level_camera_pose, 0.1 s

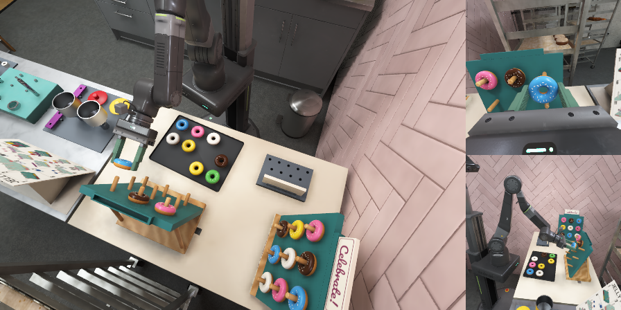R -325 612 252, -33 36 -87, -93 1 36, 57. Base. Camera 888, -1 91 41, 100 1 0
R419653313467536413407501536057 B500500500

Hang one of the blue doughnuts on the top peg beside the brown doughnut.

R417653310465534413407500537053
